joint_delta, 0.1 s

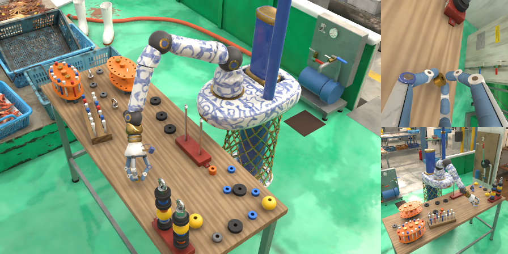R joints 21 61 25 95 59 22 -56, 629 124 52, 33 59 -74, 94 -25 23, 20, tips 0 -22 146, 9 6 142, -18 12 146. Torso joints 578. Base. Camera 1092 1147 1326, -43 -61 -67, -82 58 1

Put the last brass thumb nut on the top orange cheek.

R580550563502488536374485t500507497i500500500m507491496 B500500500
